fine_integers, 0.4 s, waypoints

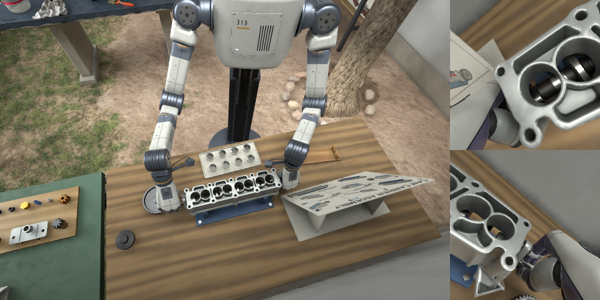R 623 -260 88, -1 0 -100, 96 28 -1, 0, tips 17 45 123, 22 53 126, 7 46 124, -12 47 122, -27 50 110. L 483 142 53, -40 -18 -90, -85 -30 44, 0, tips 19 -44 119, 21 -59 123, 6 -33 106, -8 -27 91, -19 -31 87. Base. Camera 854 -77 950, -49 -1 -87, -4 100 1
62259,-25987,8816,-18804,-25109,57,0,1750,4476,12272,2223,5275,12624,720,4593,12420,-1237,4722,12196,-2722,4950,10956,48252,14201,5345,22358,-15690,-3157,0,1907,-4411,11923,2115,-5945,12280,559,-3342,10618,-832,-2734,9081,-1944,-3146,8717,0,0,0

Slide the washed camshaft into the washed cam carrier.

62150,-26075,9246,-18804,-25136,10,0,2043,7570,10473,1848,2911,11477,526,3915,11906,-1237,4715,12197,-2729,4943,10956,48121,14170,5529,22336,-15801,-3081,2065,1676,-2406,12286,2114,-7649,12442,461,-6092,11836,-1133,-5123,10958,-2416,-5542,10375,0,-5,-2
